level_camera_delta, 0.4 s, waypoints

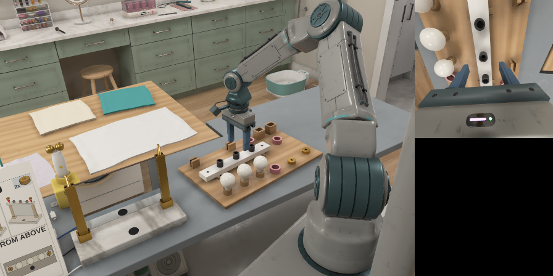R 68 661 1063, 0 100 -1, -60 0 80, 65. Camera 759, -3 51 86, 100 5 0

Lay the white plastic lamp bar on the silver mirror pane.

R492555493501500499500
